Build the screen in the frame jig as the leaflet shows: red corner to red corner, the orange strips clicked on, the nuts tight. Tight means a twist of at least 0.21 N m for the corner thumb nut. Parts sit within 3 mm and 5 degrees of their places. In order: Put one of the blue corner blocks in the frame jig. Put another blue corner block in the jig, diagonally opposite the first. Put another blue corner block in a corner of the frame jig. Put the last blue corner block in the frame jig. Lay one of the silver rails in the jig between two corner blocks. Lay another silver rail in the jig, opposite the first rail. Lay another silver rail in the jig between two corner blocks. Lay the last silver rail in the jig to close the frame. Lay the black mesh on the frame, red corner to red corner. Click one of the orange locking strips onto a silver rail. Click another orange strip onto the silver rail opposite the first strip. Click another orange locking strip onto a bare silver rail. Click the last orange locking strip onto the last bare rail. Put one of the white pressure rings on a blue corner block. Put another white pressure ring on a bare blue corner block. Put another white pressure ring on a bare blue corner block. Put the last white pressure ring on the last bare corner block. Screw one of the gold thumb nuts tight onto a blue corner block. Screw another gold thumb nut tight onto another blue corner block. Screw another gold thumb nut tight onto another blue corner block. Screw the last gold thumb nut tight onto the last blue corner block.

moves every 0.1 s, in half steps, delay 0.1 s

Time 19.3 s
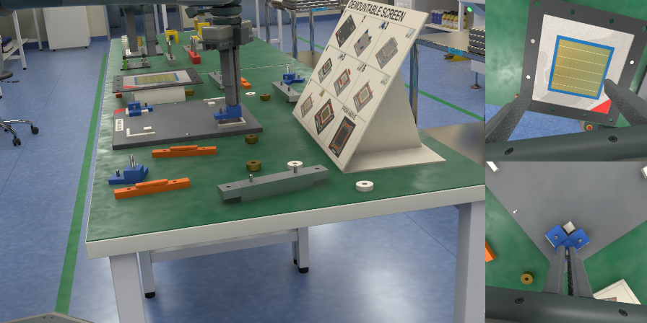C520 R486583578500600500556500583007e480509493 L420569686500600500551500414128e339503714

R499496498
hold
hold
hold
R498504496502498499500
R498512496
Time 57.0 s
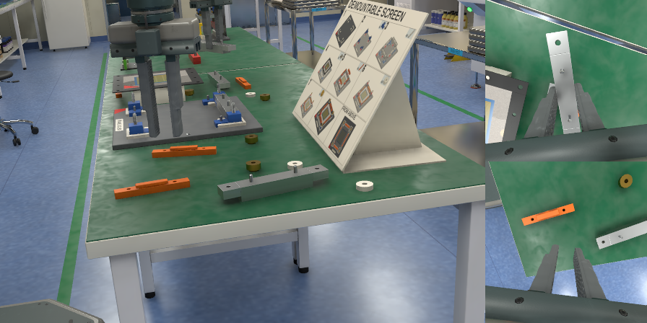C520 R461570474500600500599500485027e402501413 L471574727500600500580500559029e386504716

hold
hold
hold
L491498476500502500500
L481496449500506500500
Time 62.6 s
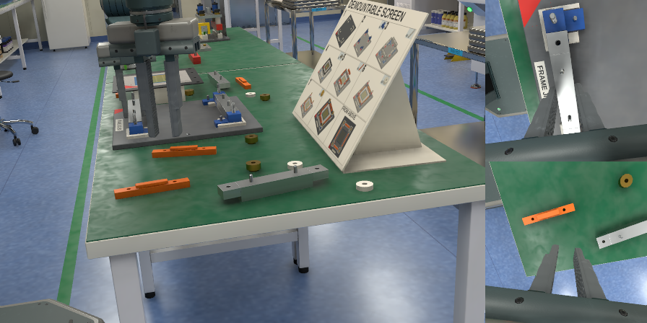C520 R461569474500600500599500485027e402501413 L426592595499600503598500518029e422516677

L497506504495500498500
hold
hold
hold
L498500501500500500520
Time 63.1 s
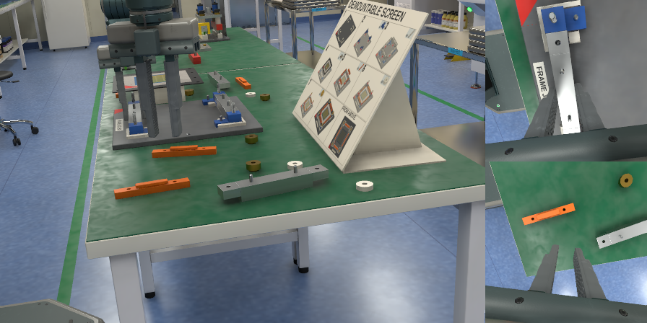C520 R461569474500600500599500485027e402501413 L426593595500600500598500518029e421517679

hold
hold
hold
R501498502500502500532 L496496502
R521502503500518500500 L496474502
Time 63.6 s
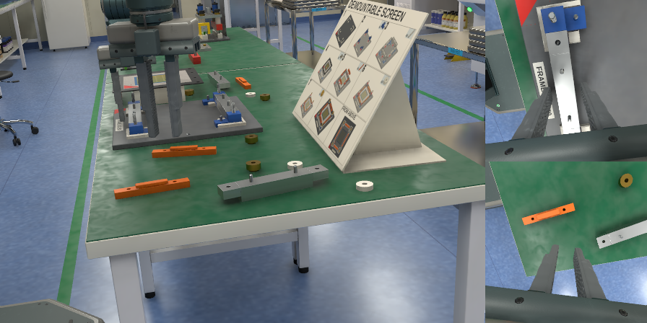C520 R461569474500600500599500485029e402501413 L426593595500600500598500518049e421518679

R549506506500538500500 L498448505
R587512510500566500500 L498416523
R619518513500588500500 L498398547
R638522517499602498500e599496571 L495412588
R645526518497608499500 L491438623e419452610
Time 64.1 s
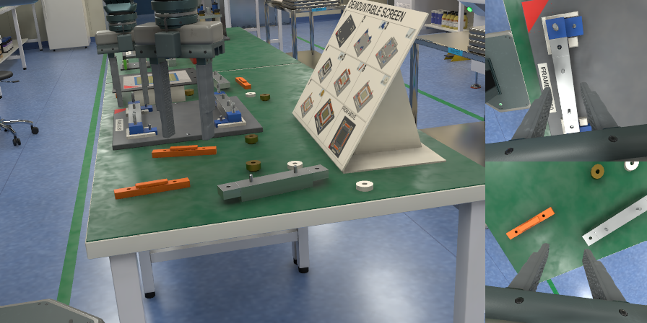C520 R475572475499600501587501450059e414501420 L426581599500600500598500518049e418508686

R643532517497606499500 L489466651
R631540516496598497500 L487480661
R595554509498572496500 L486486663
R555558505498542496500 L487486662
R522546499 L487486662e357494600
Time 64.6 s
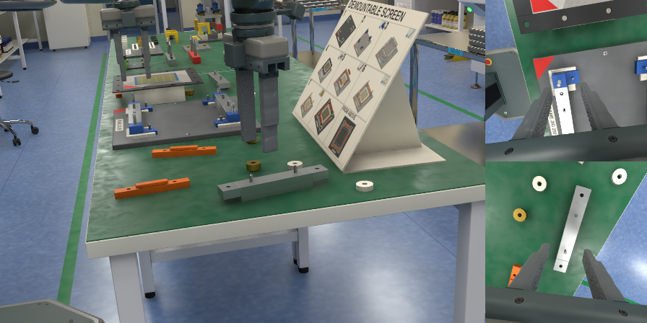C520 R501580478498600500539501408059e429503434 L424574629500600500598500518049e393504711

L487486662e355492587
R500508500 L488486664e357488573
L488486664
L488486664
L487486662
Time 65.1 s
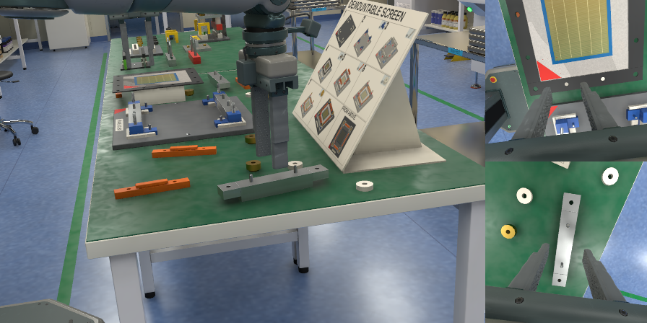C520 R502585478500600500534500406059e430505435 L423572658500600499598500518049e369503724

L488486658
L489488651
L489490624
L492492592
L495494555
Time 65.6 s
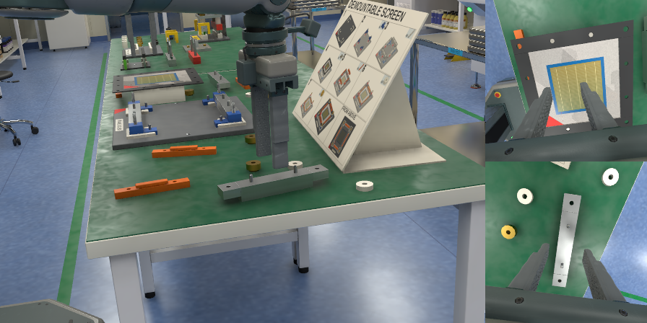C520 R503585478500600500535500406059e430505435 L421569691500600499598500518049e344504731

hold
hold
hold
hold
hold
hold
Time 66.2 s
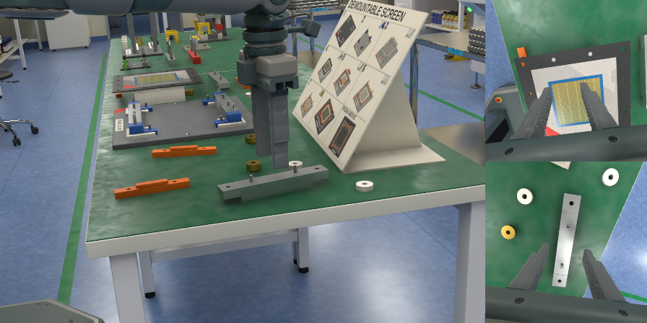C520 R503585478500600500535500406059e430505435 L420569696500600500598500518049e343504731

L499498498
L498498496
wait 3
R498522501
R499544503
R499560503
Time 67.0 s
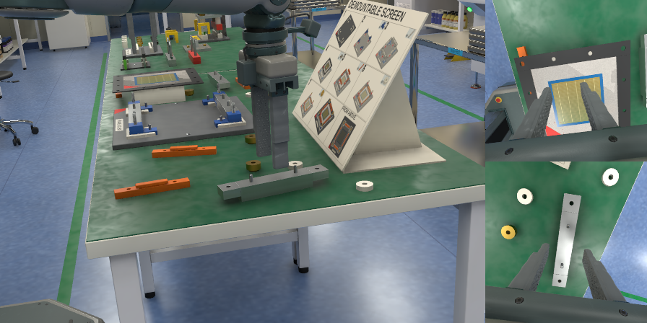C520 R503586479500600500535500406059e430506435 L420569695500600500598500518049e343504731

R499560503
R499542503
R498524501
hold
hold
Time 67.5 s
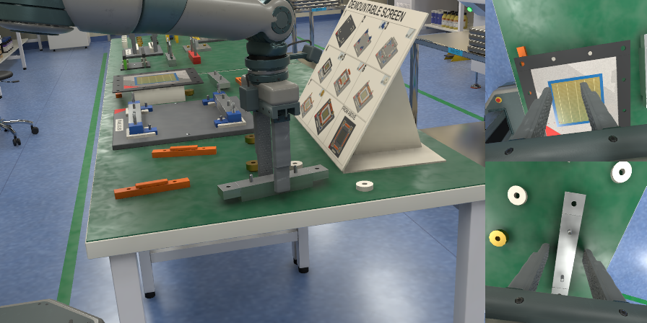C520 R503595479500600500535500406059e431509436 L420569695500600500598500518049e343504731

hold
R498498501500500500460
R498498501500500500460
R497498499500500500460
R497498499500500500490
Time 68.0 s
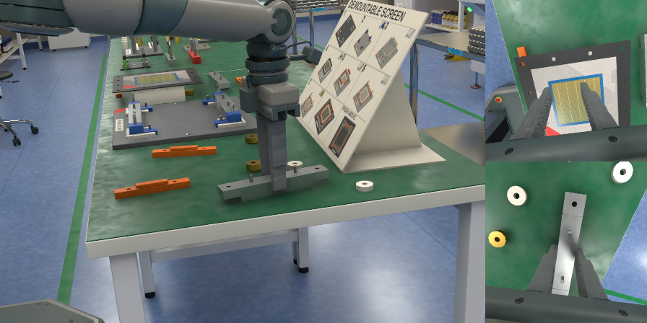C520 R503596479500600500535500406029e431510436 L420569695500600500598500518049e343504731

R497498499500500500490
R497498499500500500490
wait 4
R500470500
R498440501
R493398514
R483376530500502500500
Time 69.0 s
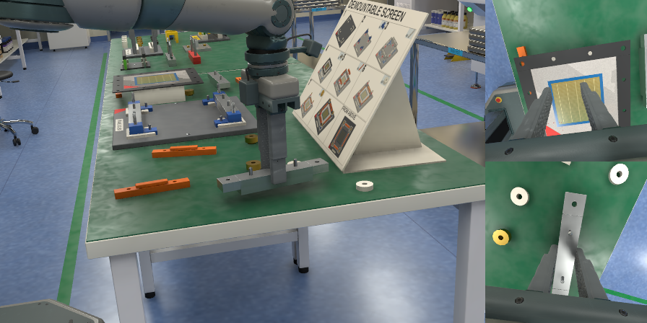C520 R503591479500600500535500406030e431508436 L421569695500600500598500518049e343504731

R464390570500504500500
R446422607499506503500
R433460635498508505500e531478538
R426480649498508505500e542484553 Le506496499
R424492654500508504500e546486560
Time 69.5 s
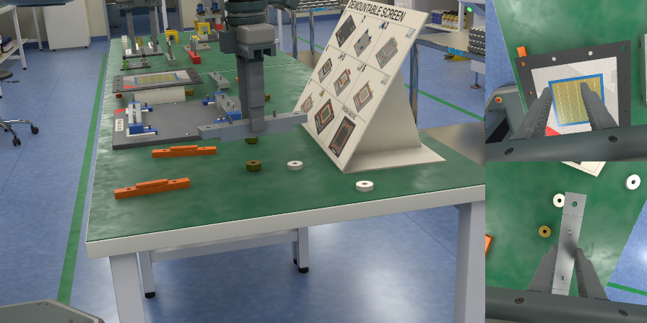C520 R495574497499600499531500405030e432501438 L420569695500600500598500518049e343504731

R422496655500508504500 Le506496499
R422498655500508504500
R422496655500508504500
R420498656500508504500
R420498656500508504500
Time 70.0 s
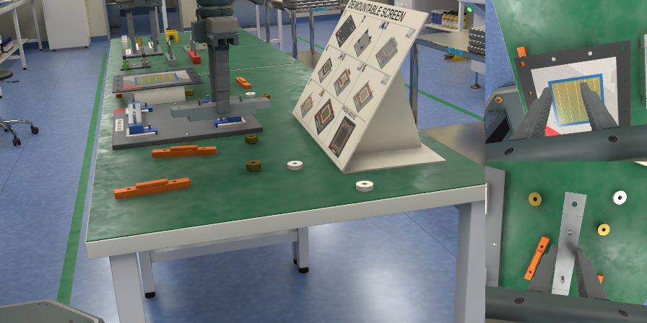C520 R480574528496600498526499403030e442498452 L420569695500600500598500518049e343503731

R422498655500508504500
R422498655500508504500
R424500650502508504500
R427506642502508504500
R440526614502506504500
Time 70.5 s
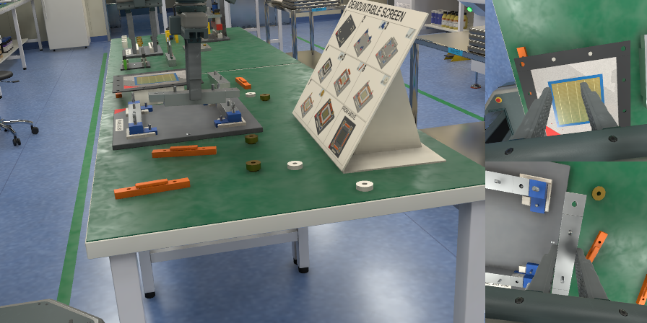C520 R465574559494600498520499402030e453499475 L420569696500600500598500518049e343503731

R458548579
R476562544e510536546
R489562518e505532524
R495542504e502522514
R497522499 Le504494498
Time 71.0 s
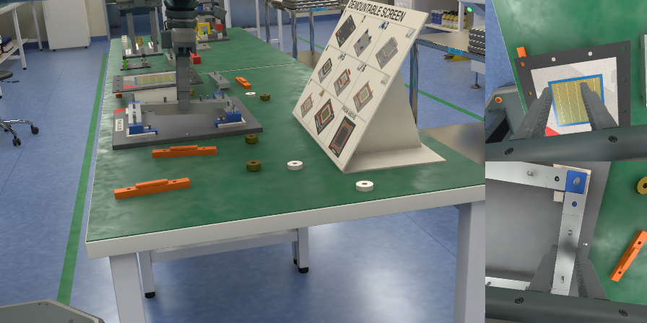C520 R458585572492600498518500402030e457505490 L420569695500600500598500518049e343504731

hold
hold
hold
hold
R499502498
R500506500
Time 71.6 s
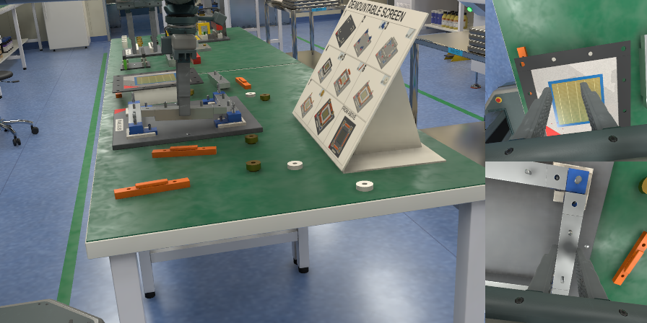C520 R458586573492600498518500402030e457505490 L420569696500600500598500518049e343502731

R500510500
R500512500
R502512499
R502512499
R502512499500500496500
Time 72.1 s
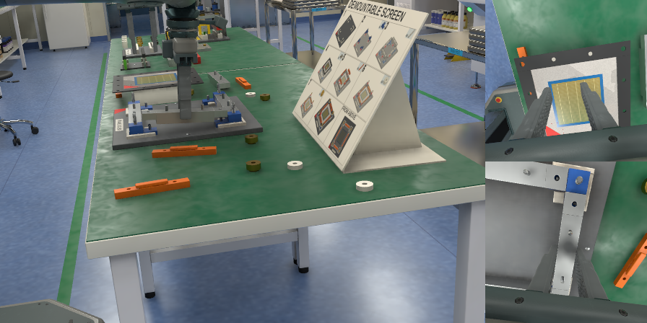C520 R458589573492600498518500402030e457507490 L420569696500600500598500518049e343502731

R499512498501500493500
R499512498502500490500
R499512498504500489500
R499512498502500490500
R496510497503500492500
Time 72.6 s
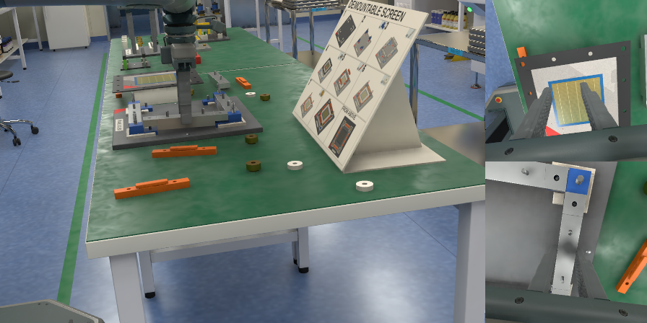C520 R459592573497600499518500402030e457508490 L420569696500600500598500518049e343502731

R496506497
hold
hold
hold
R497500499500500500520
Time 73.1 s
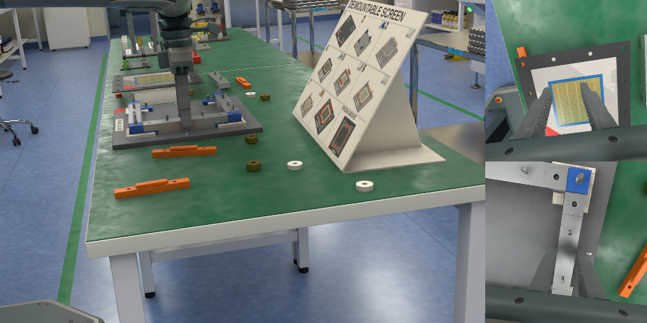C520 R458593573500600500518500402030e456509489 L420569696500600500598500518049e343502731

hold
hold
hold
R498484496 L513500499500498500509
R498456496 L533502500
R500424480 L567506502
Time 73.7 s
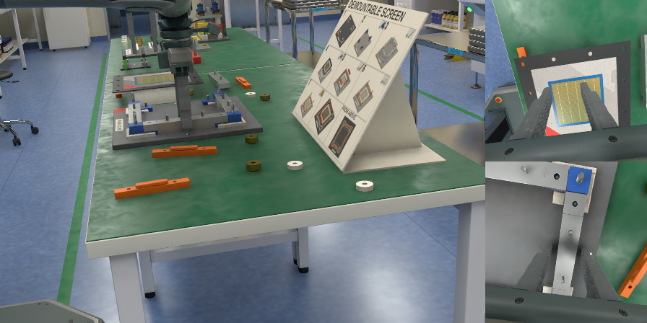C520 R458592573500600500518500402050e456508489 L421569696500600500598500518058e345503731

R500400453 L601512504500496500500
R503404411 L629516506
R503430369500500500500 L644518506502494499500
R503458340e449476352 L653520506
R500476326e434486339 L655520507502494499500
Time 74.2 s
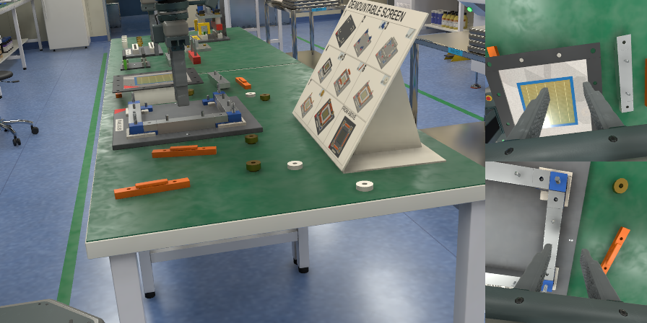C520 R459577562500600500518500402050e454500477 L440572697499600499598501520058e361503727

R501482321e422492342 L647526509
R501484321e411494347 L631538507501496497500
R502484320 L600548506503496496500
R501486321 L562554504
R500484319 L529546502
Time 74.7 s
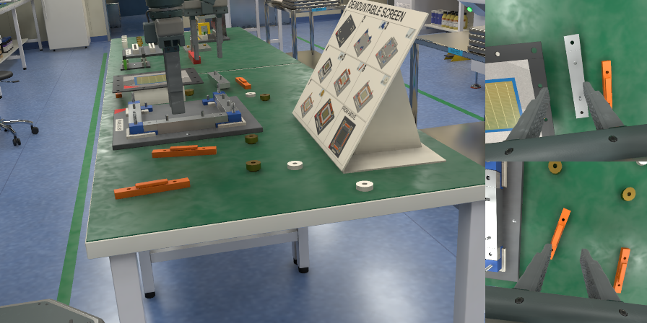C520 R460573527500600501518501402050e438497445 L469579699499600499597502524058e385506716

R501486321
R501484323e381504396
R502486325
R501488345
R499490375
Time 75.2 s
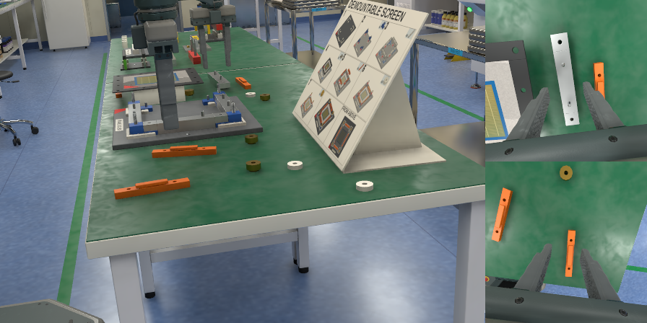C520 R461570491500600501518501402050e413499420 L472584699500600500597500524058e389509714

R500492414
L498500501
hold
hold
R497498499
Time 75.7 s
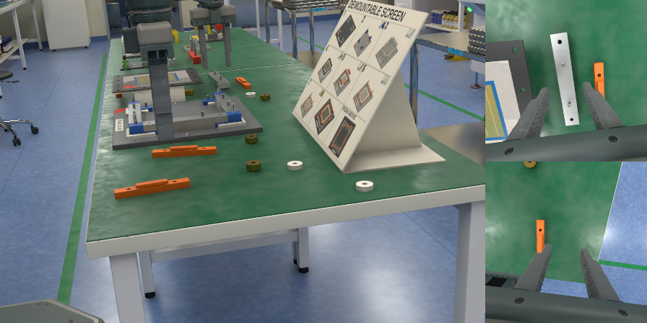C520 R461569474500600501518501402050e402501413 L473585699500600500597500524058e389509714

hold
hold
hold
L496498502
R499498503
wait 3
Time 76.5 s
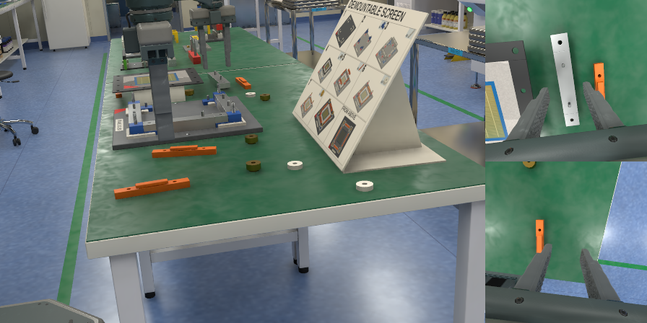C520 R461569474500600500518500402050e402501413 L472585699500600500597500524058e389509714

L498522501
L498544501
L499562503
L499562503
L499546503
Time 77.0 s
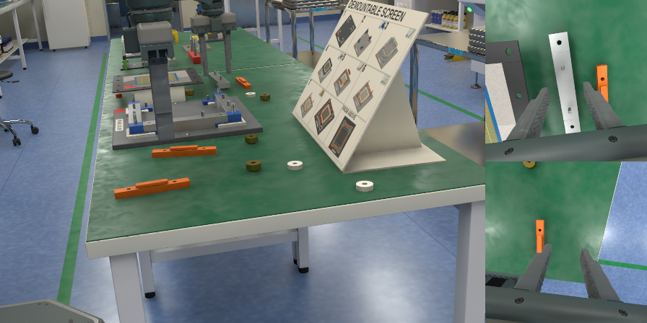C520 R461569474500600500518500402050e402501413 L472592699500600500597500524058e389512714

hold
hold
R497498499
hold
L497498499500500500460
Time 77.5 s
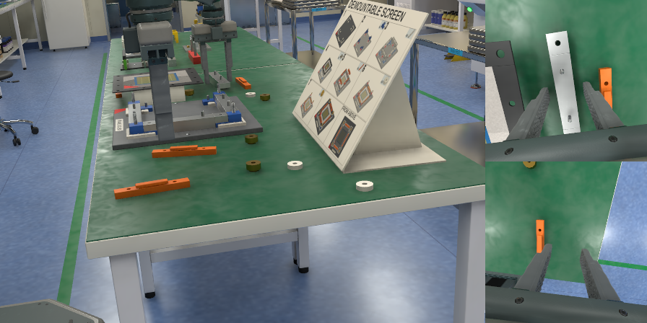C520 R461569474500600500518500402050e402501413 L472596699500600500597500524058e389515713

L497498499500500500460
L497498499500500500460
L498498501499500498490
L498498501499500498490
L498498501500500500490
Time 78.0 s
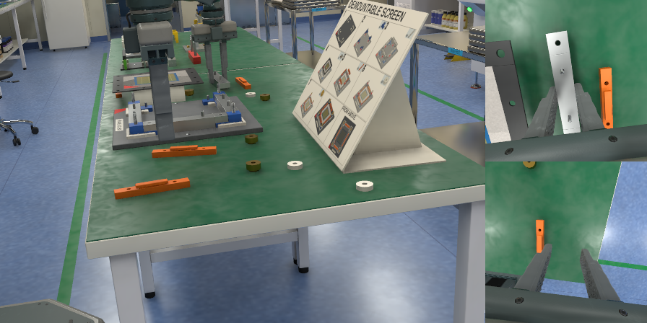C520 R461569474500600500518500402050e402501413 L472596699500600500597500524029e389515713

hold
hold
hold
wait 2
L497470499
L496440497e501468502
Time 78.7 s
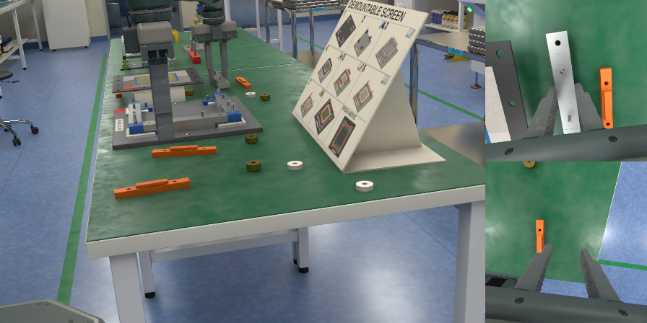C520 R461569474500600500518500402050e402501413 L472596699500600500597500524029e389514713

L494396487499492498500
L487374468500480500500
L473388429501458502500
L460422391504436503500
L449460363504418505500
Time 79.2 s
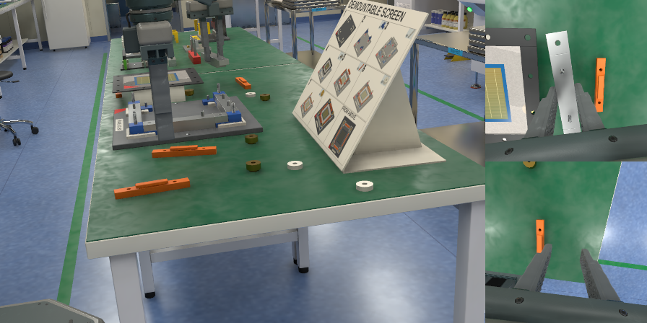C520 R461569474500600500518500402050e402500413 L469576690500600501591500542029e388505715

L445480349504410503500
Re506500504 L444492341502406504500e537494474
L439496336502402504500e548494465
L438500333501400506500e554498459
L437500331501400506500e561502452
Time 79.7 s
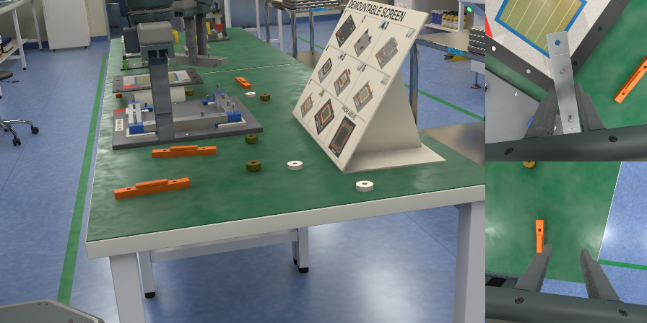C520 R461569474500600500518500402050e402501413 L459574659497600503547499588029e394503710

L440500334499402507500e564502444
L443506339499406507500
L452526368498422505500
L463548402499442503500
L476562445499466503500
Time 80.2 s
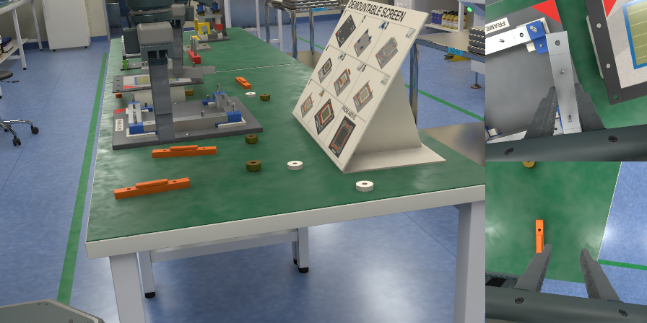C520 R461569474500600500518500402050e402500413 L449576632492600500493499600029e404504702

L487564473
L493548490498494501500
hold
hold
hold
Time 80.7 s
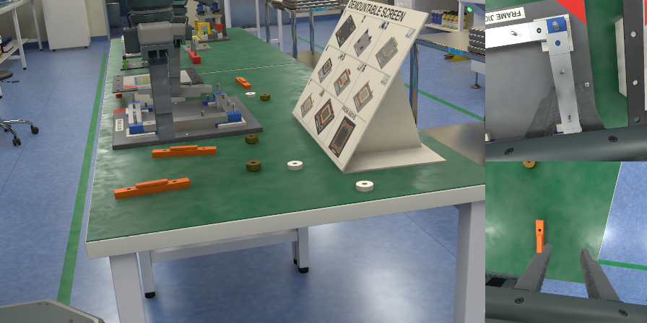C520 R461569474500600500518500402050e402500413 L447586627491600498482500598029e407511699

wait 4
L499498503
hold
hold
hold
L501504502
L501508502
L503512501
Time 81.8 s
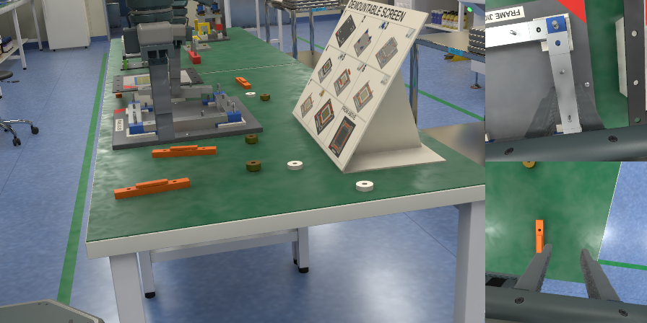C520 R461569474500600500518500402050e402500413 L448587627491600499482500598029e407511699

L503512501
L504512503499498498500
L502512504
L501512502500500496500
L501512502501500493500
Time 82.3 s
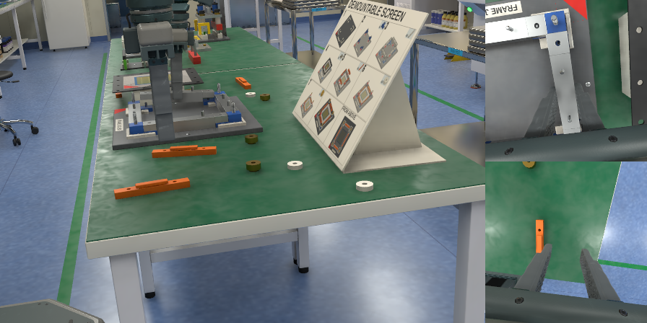C520 R461569474500600500518500402050e402500413 L448590627492600498482500598029e407513699

L501514502502500490500
L498514501501500488500
L496512502502500490500
L496510502503500492500
L496506500502500495500
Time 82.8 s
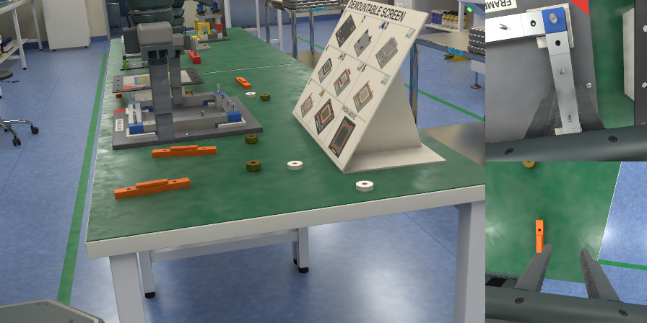C520 R461569474500600500518500402050e402500413 L448593627498600500482500598029e406514699

hold
L497500499499500498500
L498500501
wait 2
L498500501500500500520
hold
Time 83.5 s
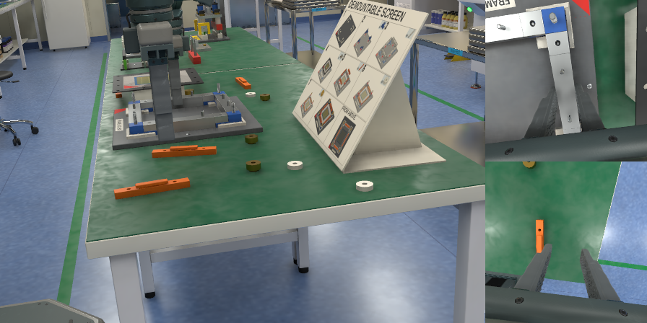C520 R461569474500600500518500402050e402500413 L448593627500600500482500598029e405514700

hold
hold
R496498515499496498540 L496486502
R493498541501490497500 L497462504e501476502
R488500578500480496500 L495432513501504497540e492458512
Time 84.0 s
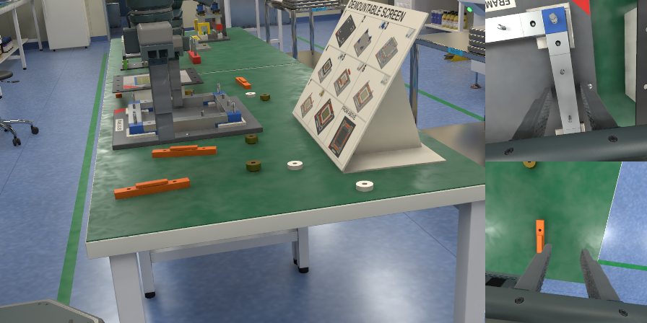C520 R461569476500600500520500402050e403500413 L448592627499600500482500598049e405514700

R482502617502470495500 L491404533500514496500e477444526
R477504645502462495500 L479406565499530494500e448446550
R474504662502458495500 L471432604498548492500e413462578
R473506669504456494500 L460466633500564491500e383482594
R472504672504456494500 L456486648499572489500e360494598
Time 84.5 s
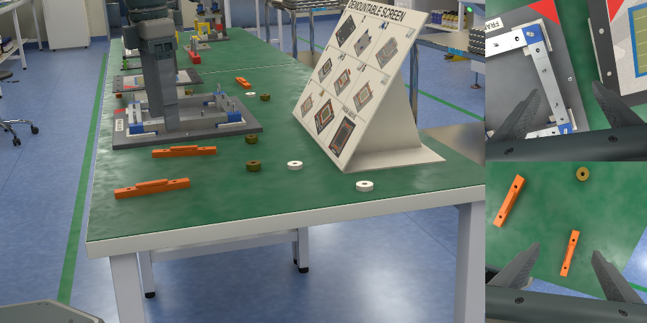C520 R458570499503600501540500409090e415499421 L445577638504600500500500600089e398505707

R472504672506456493500 L455494654499574487500e348500591
R472504672506454493500e607490620 L455498654497576488500e339506580
R472506672506454495500e602494629 L454498652495576489500e340506568
R474506671506454495500e595496639 L454498652495576489500e344504553
R473506669506456495500e587506645 L453498650493576490500
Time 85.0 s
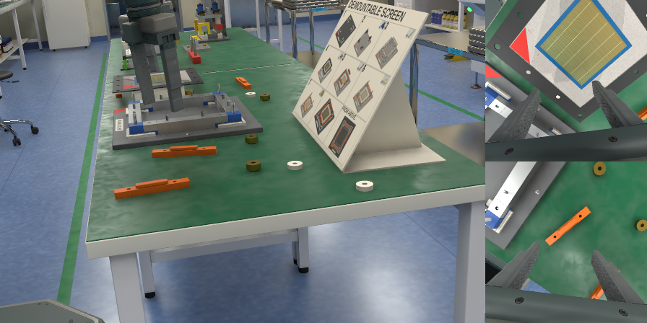C520 R452572537507600506569500428090e441497449 L436577671510599493554501584089e361505727

R473506669506456495500e578508649 L453498650493576490500
R471506670509456496500e566506652 L450498649491576491500
R471506670509454496500 L450496649491576491500
R472504672509454496500 L451496646490576493500
R471504670509454496500 L451498642490574493500
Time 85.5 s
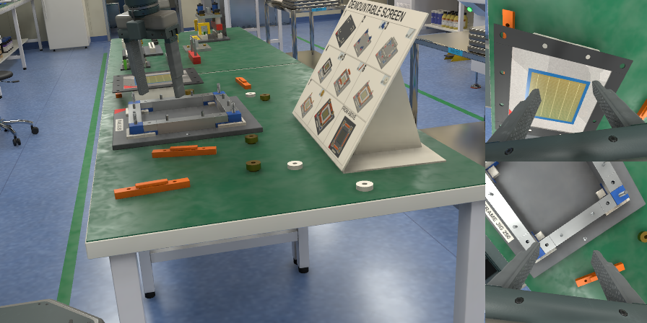C520 R447573572507599512588500452090e454498480 L427576701509598481589501546089e337505732

R471504670509456496500 L459508616491562495500
R470506668510456498500e517514651 L471524580495542498500
R471506670510456498500e508516655 L484528543499524498500
R472504667510456498500
R470504668510456498500
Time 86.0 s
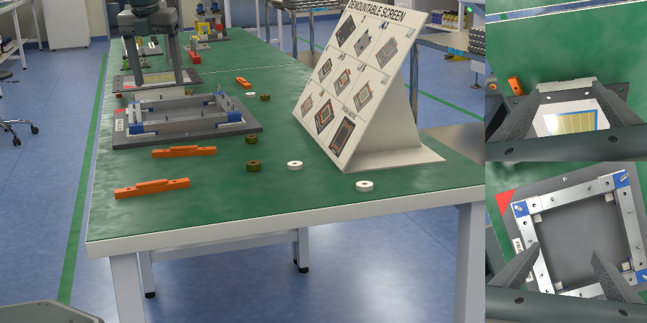C520 R442575603504598518598500478090e458500505 L422580717505596474598500519089e333506732

R470504668510456498500 L497502499
R469504666509456500500
R472504663509456500500
R476514637509464500500
R483526596506474499500
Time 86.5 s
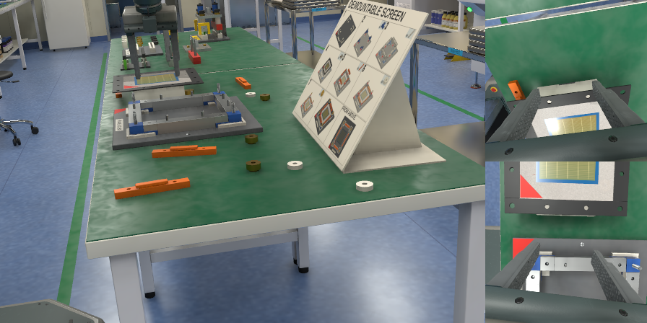C520 R436576639496597523599501512090e453506539 L421581718505597475598500518089e333506732

R491530553 L498496496
R497522521504494498500
hold
hold
hold
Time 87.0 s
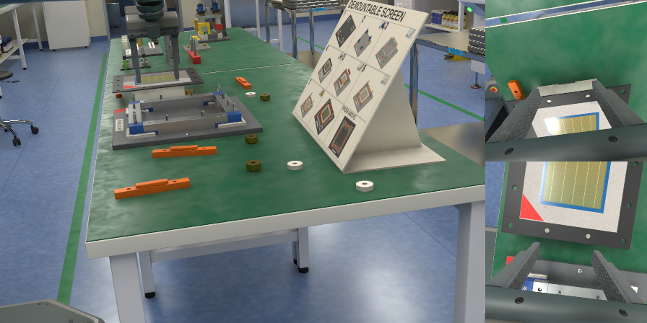C520 R435580646495597525598500518090e451509545 L421581718505597475598500518089e333506732

hold
hold
R500498496
R499498494 L499496494
R499498494
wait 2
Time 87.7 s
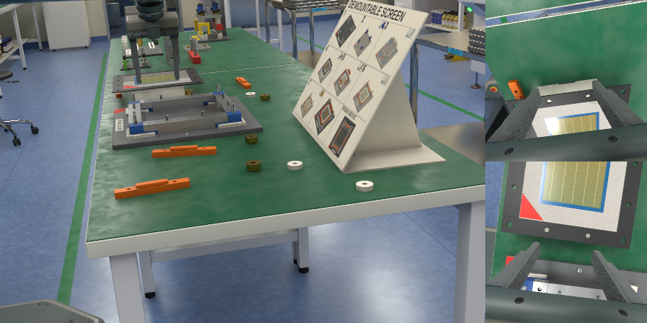C520 R435580646495597525598500518090e451509545 L421581717505597475598500518089e333506732

hold
R499510498 L498510496
R497524499 L498522496
R497538499 L498536496
R497544499 L498544496
R497540499 L500540496
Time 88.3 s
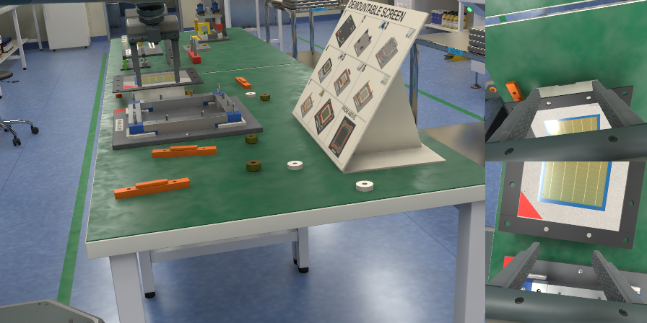C520 R435585646496597525598500518090e451512545 L421585717505597475598500518089e334507732

R496532502 L499534494
R497522504 L500520491
R496512506 L501510488
R496504511 L500502485
R496500511 L501500484
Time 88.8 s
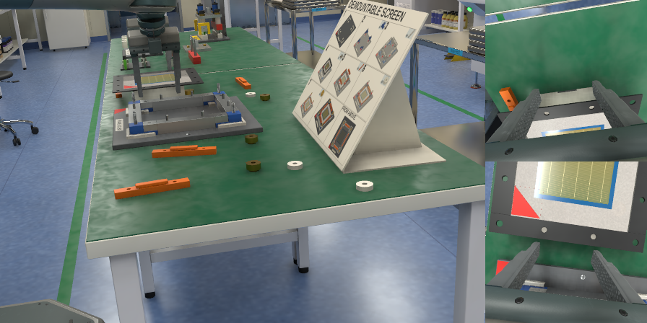C520 R435590647495597525598500518090e450515546 L422591716505597475598500518089e335508732

R494498511 L501498484
R496498511 L502498486
hold
hold
hold
